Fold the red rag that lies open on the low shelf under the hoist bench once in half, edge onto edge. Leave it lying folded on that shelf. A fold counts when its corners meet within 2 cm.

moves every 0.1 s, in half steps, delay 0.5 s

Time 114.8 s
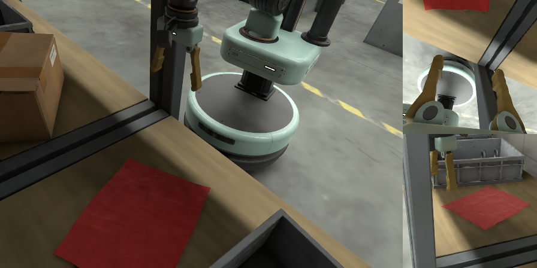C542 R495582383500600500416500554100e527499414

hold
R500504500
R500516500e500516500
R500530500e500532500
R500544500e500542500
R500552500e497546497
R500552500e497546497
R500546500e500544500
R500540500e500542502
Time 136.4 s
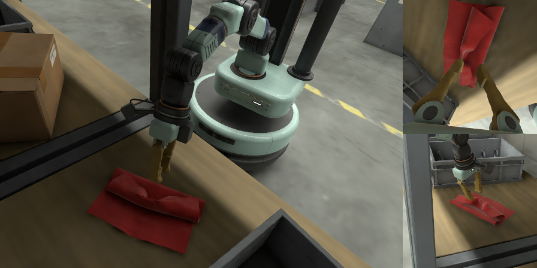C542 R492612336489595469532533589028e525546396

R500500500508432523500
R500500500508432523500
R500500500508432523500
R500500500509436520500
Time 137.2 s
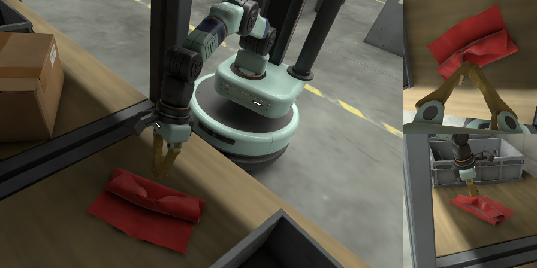C542 R492612336489594469446520581000e525546396

R504518509508470506500
R502516510508470506500
R502514508508474506500
R501512506507480504500
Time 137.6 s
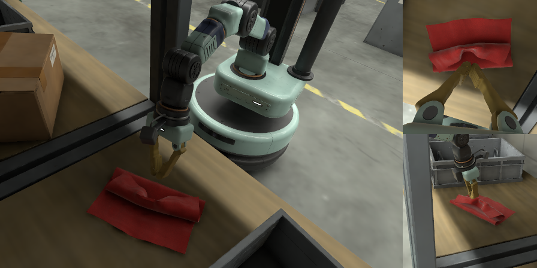C542 R492614336490595471420510559000e525546396

hold
R500502500500496502500
hold
R500500500500500500500
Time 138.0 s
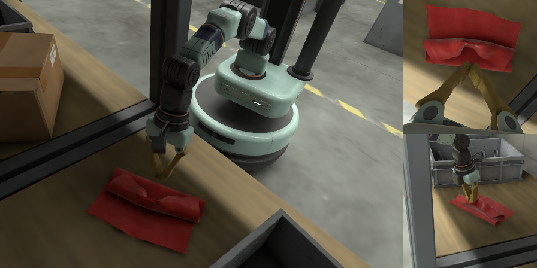C542 R493617338491596474409503541000e525548395

hold
hold
R499512496498500500500
R498524490496500501500
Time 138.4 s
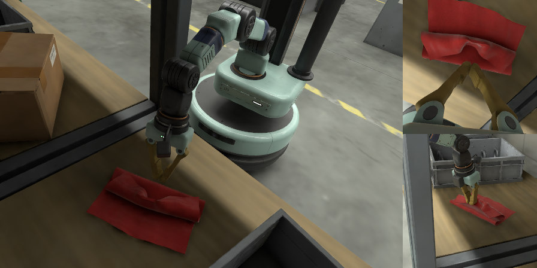C542 R493619339491597476406500534000e524549395

R497532486494500501500
R496534483493500504516
R492524475489500505500
R488512468485500506540
R487502464481500507540
R486500462479500507540
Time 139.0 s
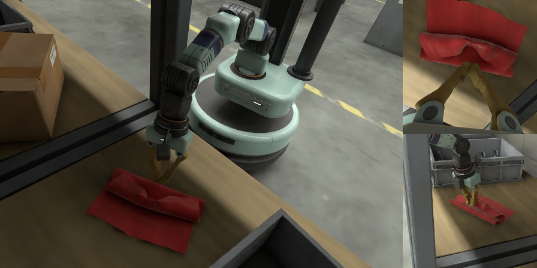C542 R493621338491596475406500535000e524550394

R484498461477500508540
R484496461477500508540
R486492460477500508520
R486490460475500508500
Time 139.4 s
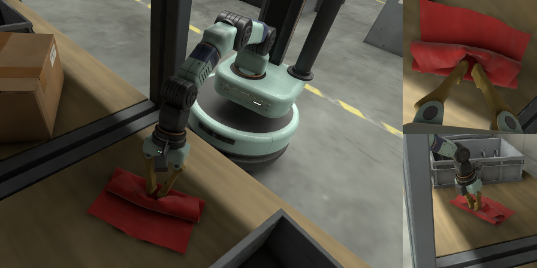C542 R491626333488594468406500535021e524554393

R486492460476500510500
R487492464478500510500
R492478475485500506500
R495462487
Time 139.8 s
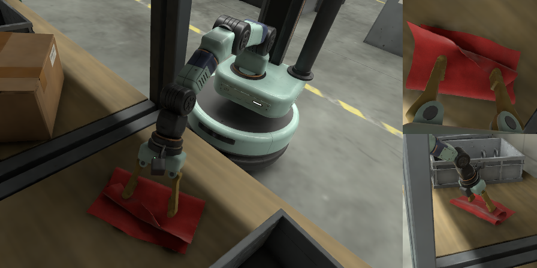C542 R488626325483587454406500535096e523556392

R500444500503500497500
R505436511513500495500
R509434529519500493500
R515440542519500493500
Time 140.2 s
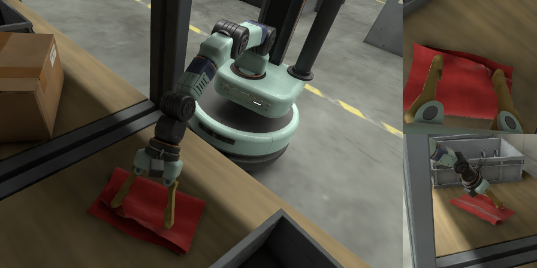C542 R485624317478577440406500535100e523558392

R515452544517500494500
R514468538513500495500
R508484525
hold
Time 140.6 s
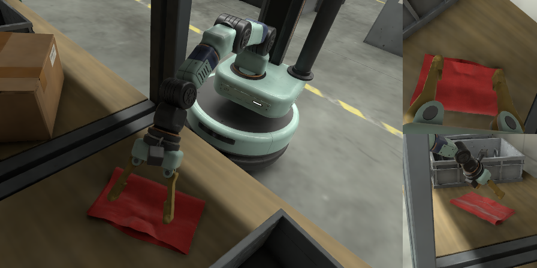C542 R485614316479578441406500534100e524554393

R500500502502500500500
hold
hold
hold
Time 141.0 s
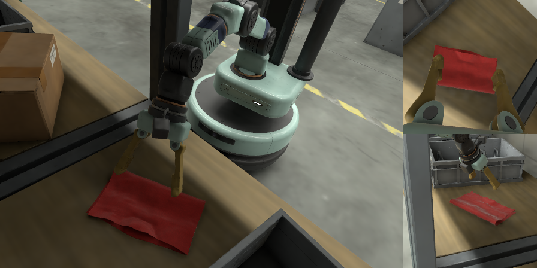C542 R488603324482585450406500534100e525545396

hold
hold
hold
hold
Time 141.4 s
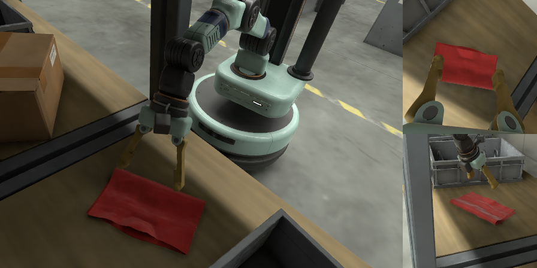C542 R489603326482586452406500534100e526544397

hold
hold
hold
hold
